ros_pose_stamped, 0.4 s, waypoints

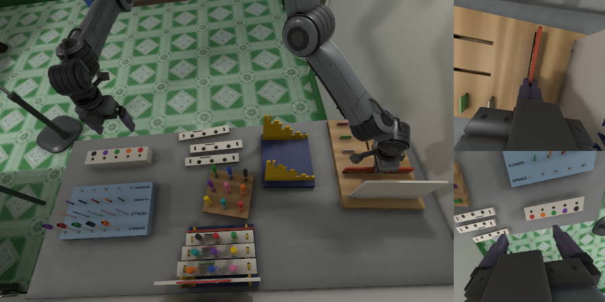R 259 -251 253, 0 0 -100, 0 -100 0, 94. L 378 593 62, 3 26 -97, 100 -8 1, 5. Base. Camera 684 143 838, -47 -7 -88, 3 99 -10
right_pose: {position: {x: 0.2594, y: -0.2506, z: 0.2532}, orientation: {x: 1.000, y: 0.001, z: 0.001, w: 0.002}}
right_gripper: {position: 0.0940}
left_pose: {position: {x: 0.3782, y: 0.5933, z: 0.0621}, orientation: {x: -0.730, y: -0.671, z: -0.098, w: 0.085}}
left_gripper: {position: 0.0050}
base: {forward: 0.0000, left: 0.0000, turn_left: 0.000}

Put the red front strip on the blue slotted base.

right_pose: {position: {x: 0.2594, y: -0.2507, z: 0.2532}, orientation: {x: 1.000, y: 0.001, z: 0.001, w: 0.002}}
left_pose: {position: {x: 0.3602, y: 0.5512, z: 0.1171}, orientation: {x: -0.822, y: -0.550, z: -0.127, w: 0.077}}
left_gripper: {position: 0.0000}
base: {forward: -0.0002, left: 0.0000, turn_left: 0.000}
